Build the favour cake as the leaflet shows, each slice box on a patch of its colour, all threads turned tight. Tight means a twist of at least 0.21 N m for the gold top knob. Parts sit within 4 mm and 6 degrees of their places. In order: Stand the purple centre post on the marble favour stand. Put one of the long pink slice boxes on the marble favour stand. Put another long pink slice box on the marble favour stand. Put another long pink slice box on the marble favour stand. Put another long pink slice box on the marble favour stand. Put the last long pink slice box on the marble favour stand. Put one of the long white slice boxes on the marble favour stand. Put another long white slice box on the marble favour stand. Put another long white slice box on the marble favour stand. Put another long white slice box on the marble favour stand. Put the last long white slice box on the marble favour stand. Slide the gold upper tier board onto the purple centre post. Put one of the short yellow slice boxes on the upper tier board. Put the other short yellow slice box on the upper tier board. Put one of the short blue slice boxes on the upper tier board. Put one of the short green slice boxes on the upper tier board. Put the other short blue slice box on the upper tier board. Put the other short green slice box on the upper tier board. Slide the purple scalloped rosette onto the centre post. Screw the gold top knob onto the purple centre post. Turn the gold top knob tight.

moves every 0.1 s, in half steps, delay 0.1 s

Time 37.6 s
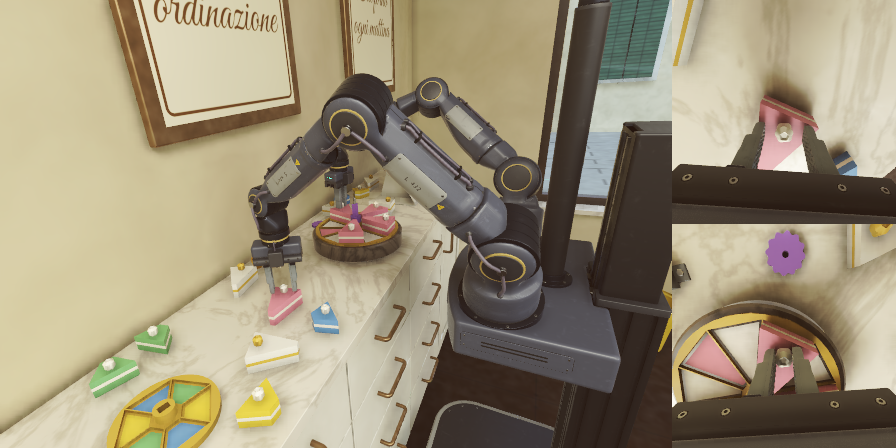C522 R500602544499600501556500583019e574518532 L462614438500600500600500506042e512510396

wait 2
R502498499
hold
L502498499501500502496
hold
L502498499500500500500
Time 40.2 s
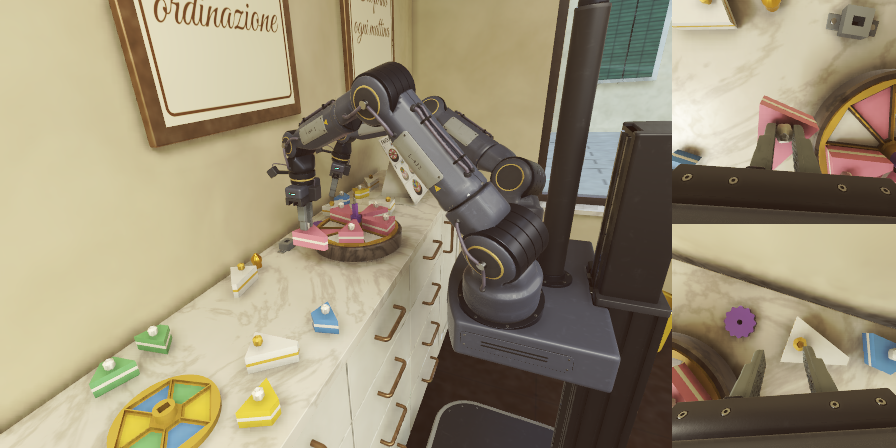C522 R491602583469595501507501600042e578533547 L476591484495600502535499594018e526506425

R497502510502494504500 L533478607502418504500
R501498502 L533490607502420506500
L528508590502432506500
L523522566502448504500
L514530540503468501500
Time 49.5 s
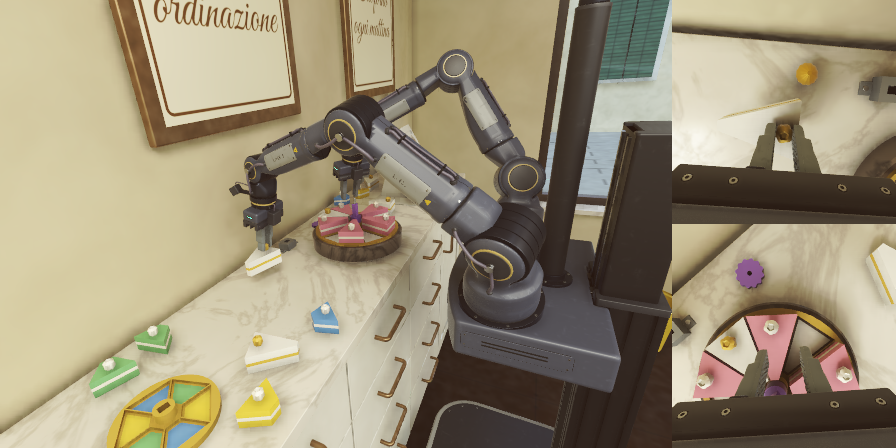C522 R510591540486597522584500554035e589500519 L448602477486598511554498584018e513517422

R627486530488414486500 L602458532503582497500e513472464
R632486532491412482500 L605458530503582497500
R628486532495414483500 L603460529500580496500
R630486533497414482500 L605460528500584496500
R615486528498424484500 L602460527500582496500
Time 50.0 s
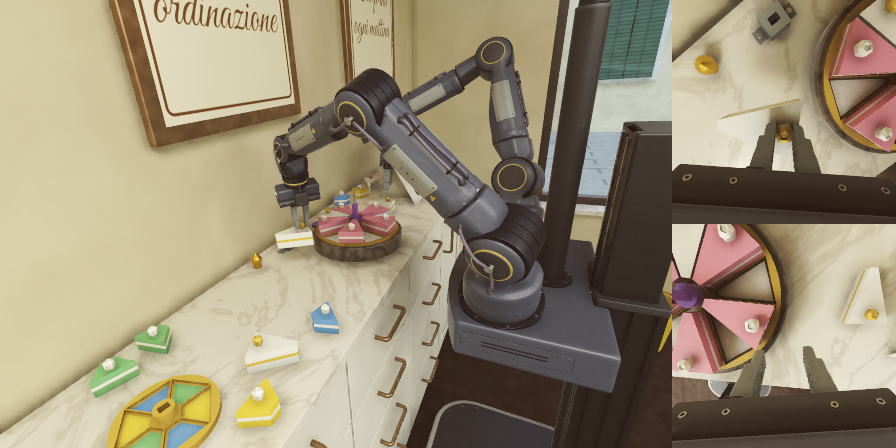C522 R543588548489599503522499598042e616495522 L475591486499598518597496525018e518508414

R599488524498434486500 L602460527501582497500
R570492519500454489500 L602468527499582498500
R548496513501470493500 L604480527498584496500
R524498505502484495500 L603490525498582496500
R509498501501494497500 L599496524498578496500
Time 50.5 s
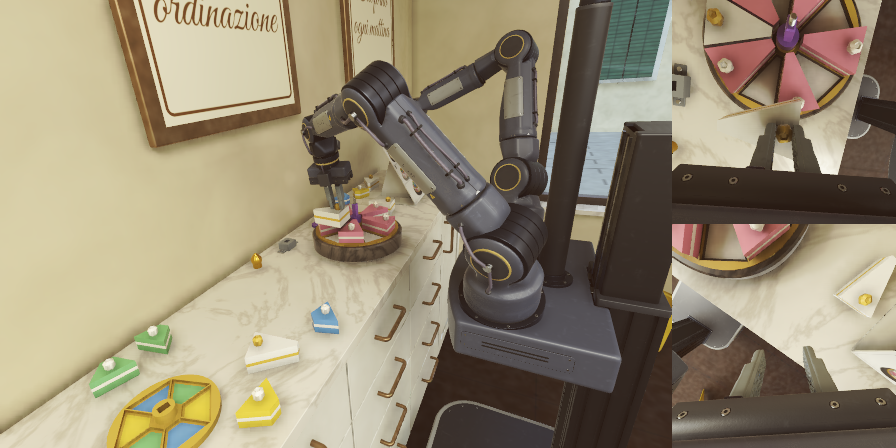C522 R565586554499600499472500596042e626493517 L501583493514598512588493454018e520507415

L584506520499568498500
L569516515499556498500
L549518510499540498500
L533518506500526500500
L516510502500512500500
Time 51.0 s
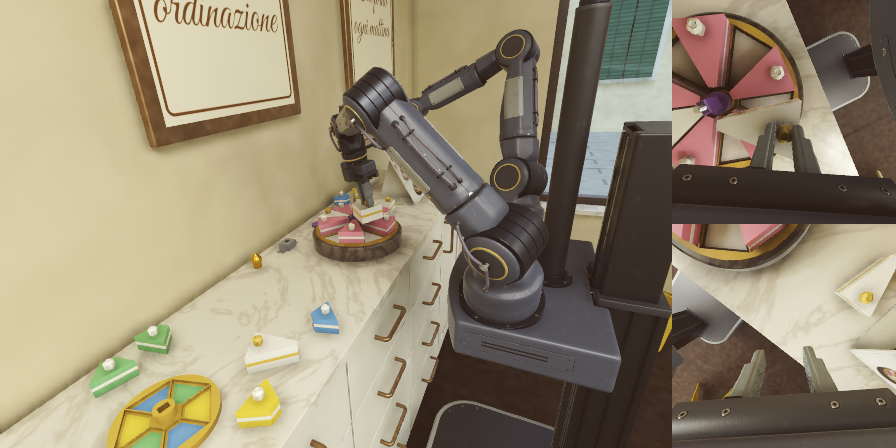C522 R566586555500600500469500595042e626493517 L521585499520598501549491414018e521509422

L507504497500504500500
L501498497
hold
hold
hold
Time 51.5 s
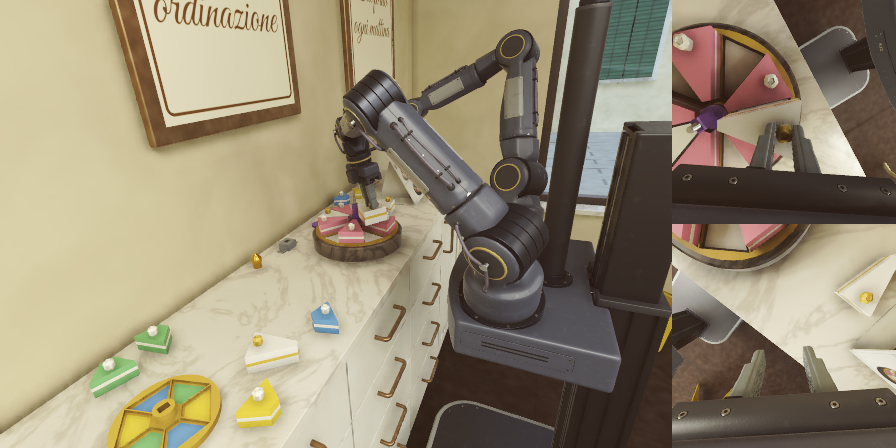C522 R566586555500600500469500595042e626493517 L523587499520598500544491411018e521510424

R500498496
L500498496
hold
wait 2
L498522496
L498546496503500501500
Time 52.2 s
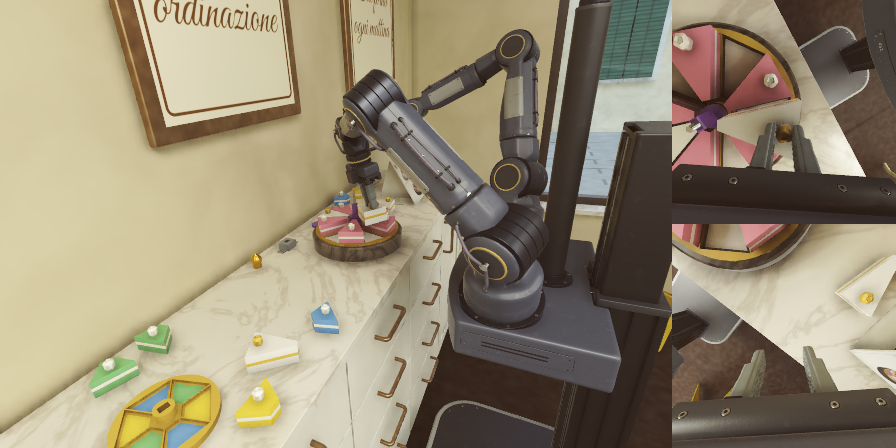C522 R566586554500600500469500595042e626493517 L523587499520598500545491411018e521510423

L498556496
L500550496
L500532500
L499518503503500501500
L501510497509500505500
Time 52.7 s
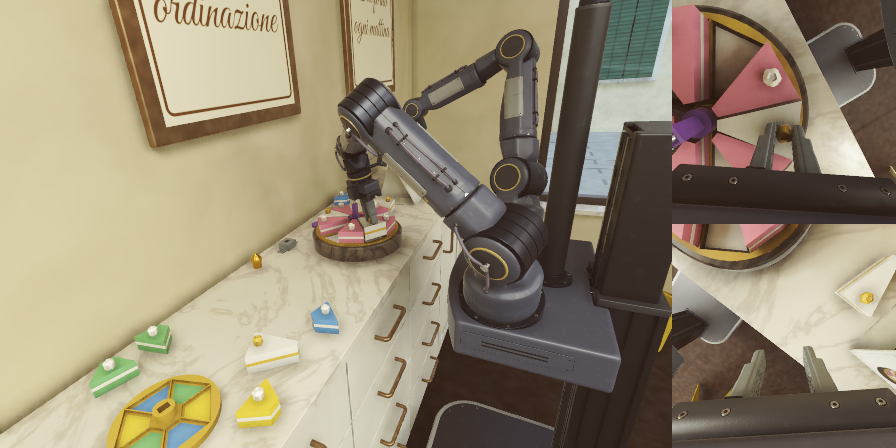C522 R566586554500600500469500595042e626493517 L522599499520598501545492411018e518513425

L503512492514500507500
L503508492513500505500
L502504495505500502517
hold
L501502497500500500500
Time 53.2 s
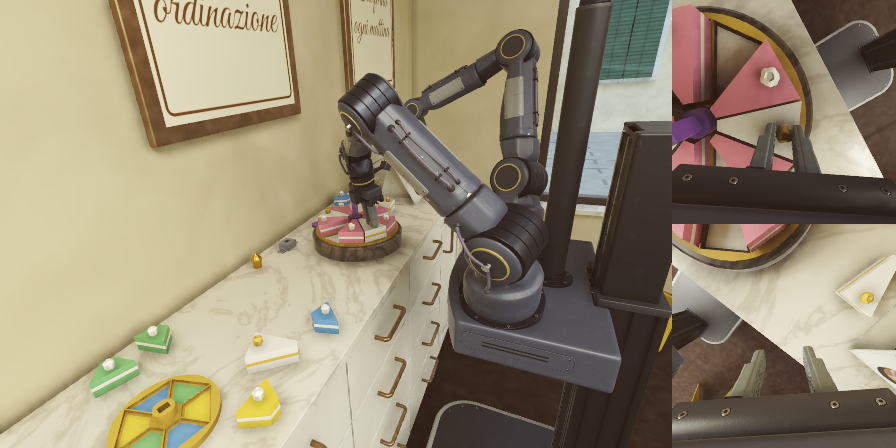C522 R566586554500600500469500595042e626493517 L523601499516598509545501411018e518511422

hold
hold
hold
hold
hold
L498480494500498500500
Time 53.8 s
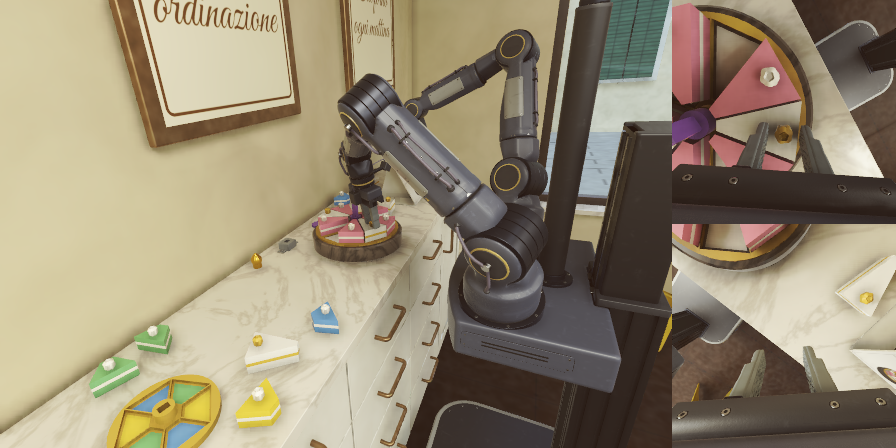C522 R566586554500600500469500595042e626493517 L523602499516598509545501411035e518511422

L493460488501492502500
L476452462499468503500
L457458431495444504507
L439470410494426507500
L434480404493420505500
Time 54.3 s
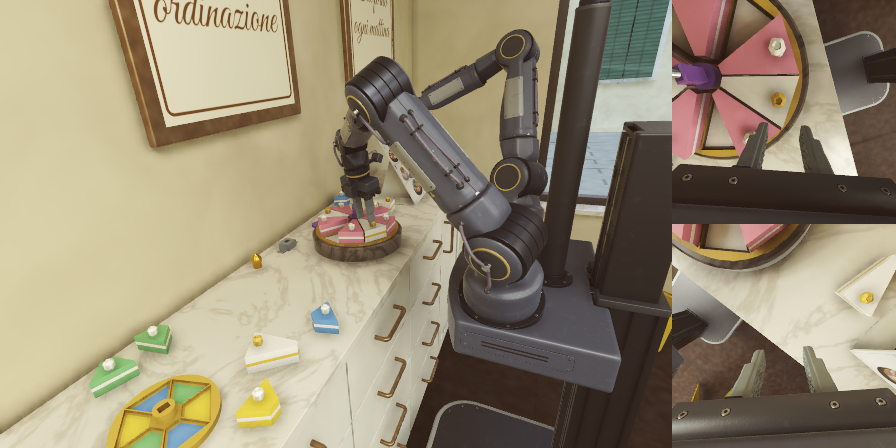C522 R566586554500600500469500595042e626493517 L516593489511599511567501426035e522505414

L433484400493416505500
L435484399493416503500
L438484402492418501500
L435484399489416500500
L436486403489418500500
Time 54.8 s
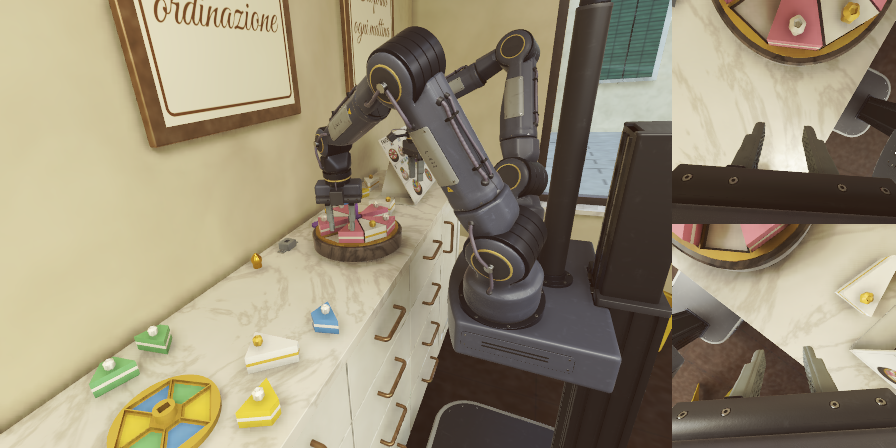C522 R566585554500600500469500595042e626493517 L499589464501600508600500492042e530497397

L438486402491418499500
L447486414493428499500
R501498497 L458488429493442499500
L471492451495460498500
L483496468497474499500
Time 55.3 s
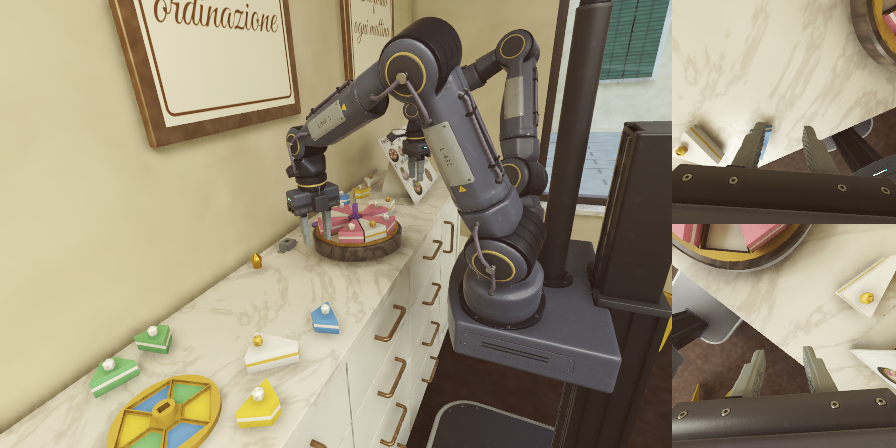C522 R566585554500600500469500595042e626493517 L485586443499600501585500553042e534494390

L491496482
L497498493500496500500
hold
hold
hold
hold
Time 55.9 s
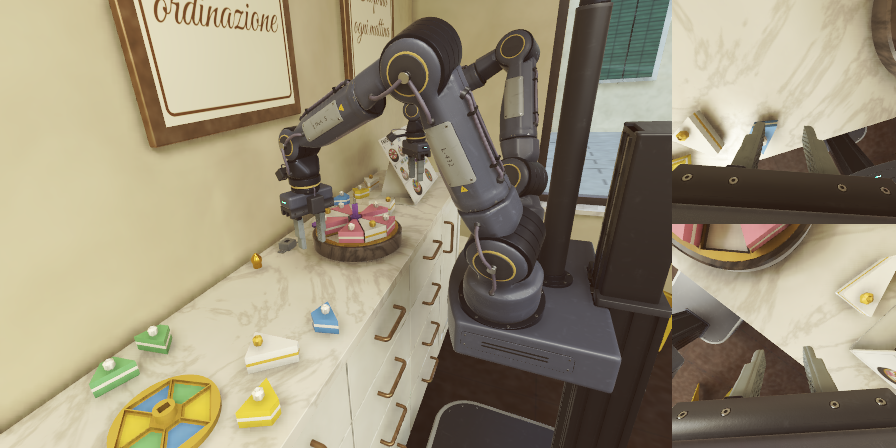C522 R566585554500600500469500595042e626493517 L483585440500600500580500560042e534494389

L504498500
hold
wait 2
B499499502
B496494507
B492488514
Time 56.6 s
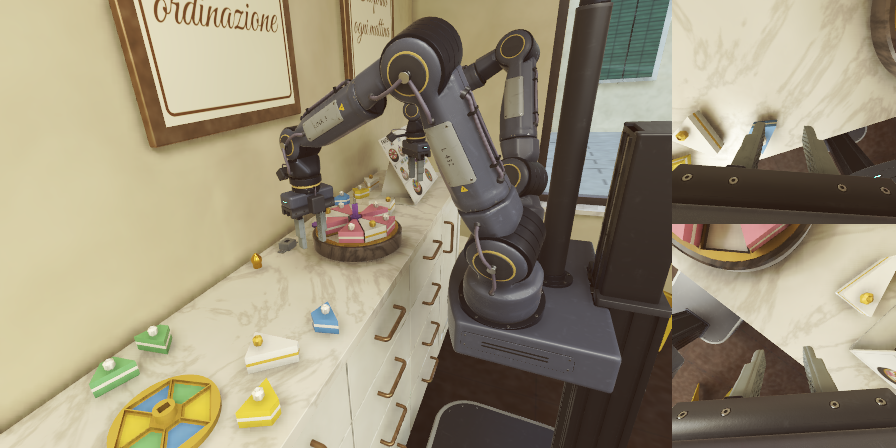C522 R566585554500600500469500595042e626493517 L483585440500600500580500560042e535494389

L504498500 B487481522
B483475529
B479469536
B475463543
B472457550
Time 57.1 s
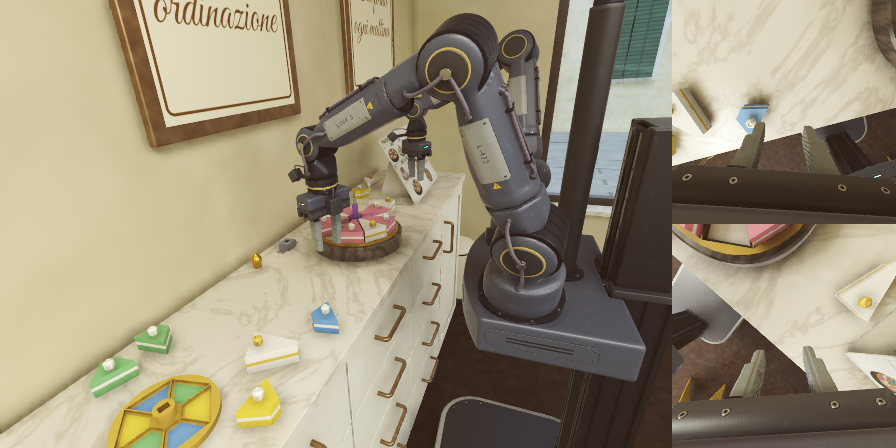C522 R566585556500600500461500592042e630493524 L494585435500600500575500566042e550494389

B470452555
B467448559
B465444563
B463440568
B462439570
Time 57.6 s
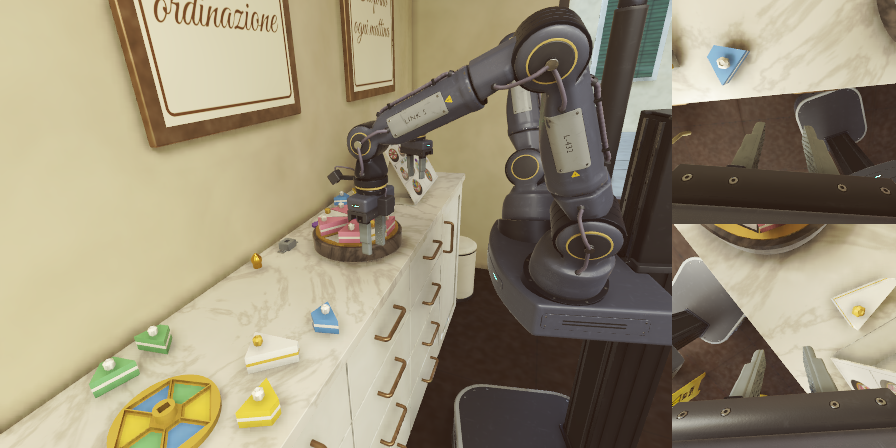C522 R567585561500600500444500583042e636493543 L521586428500600500560500580042e584494394

B461437572
B460436573
B460435573
B460436573
L502498502 B462438571
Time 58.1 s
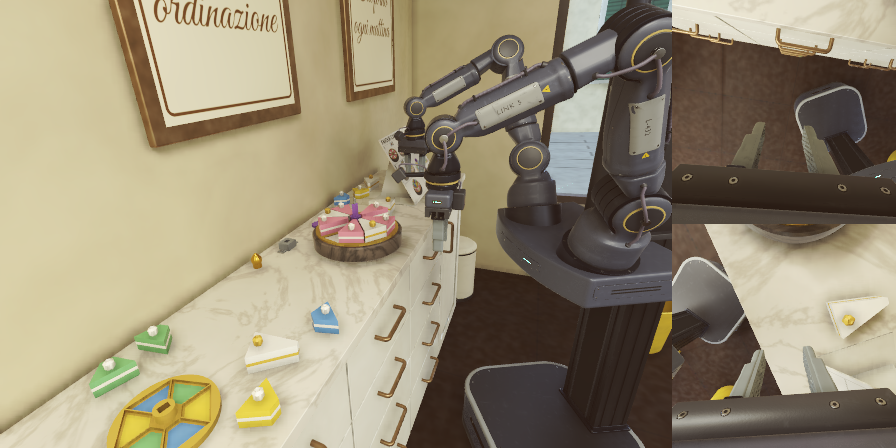C522 R568585567500600500424500565042e638493567 L556585427500600500538500593042e626494411

B463439569
B465444563
B467448560
B468451558
B472457550
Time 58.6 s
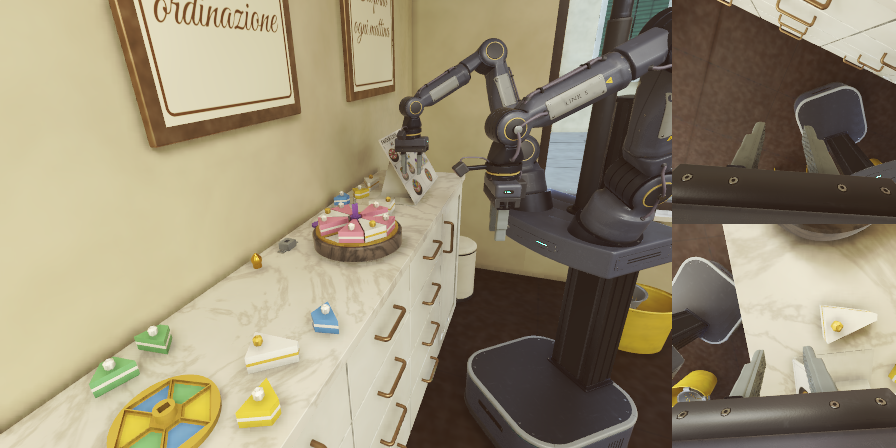C522 R566585573500600500411500545042e634493590 L589585434500600500514500599042e661495435

B474461545
B478467538
B482472532
B487480523
B491486516
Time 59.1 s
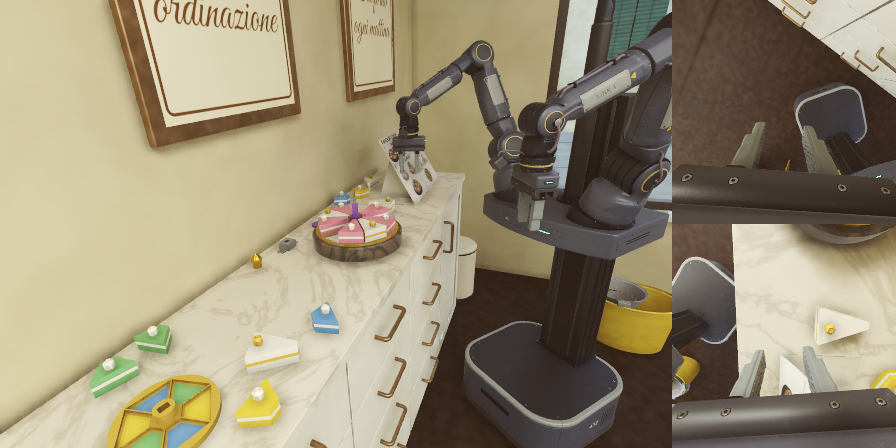C522 R564585577500600500405500531042e629493604 L608585444500600500499500600042e679494455

B495493509
hold
hold
hold
hold
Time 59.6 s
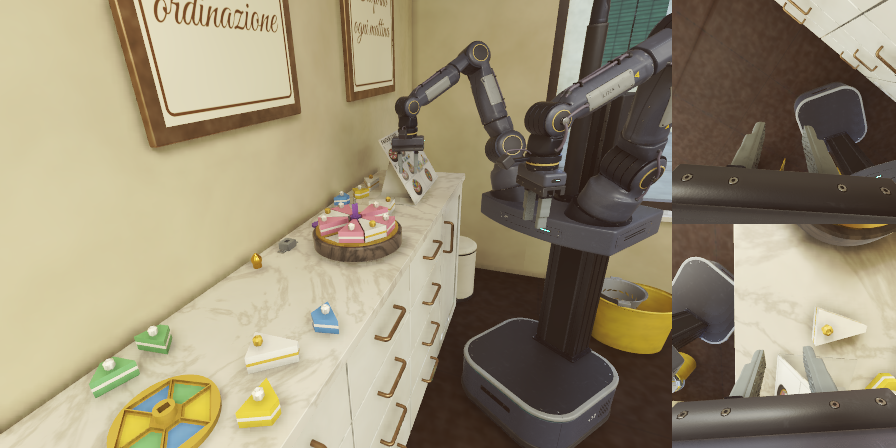C522 R563585577500600500404500528042e628493606 L612585445500600500496500600042e682494459

R499498504
R486500514500502500500
R467502531500506500500
R440506554500510500500
R416508572500514500500
